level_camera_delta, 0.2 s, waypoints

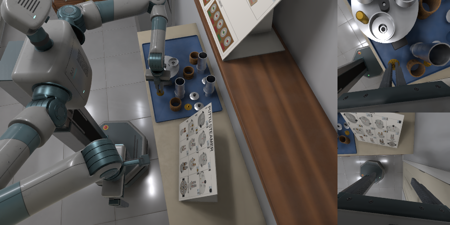R -163 735 141, 0 100 0, 1 0 -100, 128. L -90 1109 732, 0 100 -1, 99 0 -12, 11. Base. Camera 1209, -3 88 47, 100 4 0

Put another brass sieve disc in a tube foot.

R500499500500500500500 L500450540501500501489 B500500500
